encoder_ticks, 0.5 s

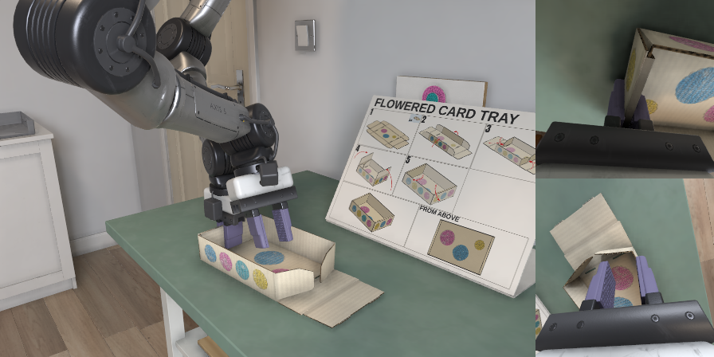R joints -34 38 -53 116 -29 -79 -46, 38 -234 104, 23 -31 -92, -88 -46 -6, 30. L joints -40 -5 -47 79 -36 -58 -75, -59 -59 19, 0 0 -100, 73 -69 0, 6. Torso joints 705. Base. Camera 85 -909 417, -7 95 -30, 100 7 -3
1656,2478,1445,3370,1715,1144,1521,30,1598,1989,1517,2950,1634,1383,1197,6,705,0,0,2048

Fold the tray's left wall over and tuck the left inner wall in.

1681,2481,1576,3398,1951,1144,1585,19,1599,1988,1517,2946,1628,1384,1201,5,705,0,0,2048
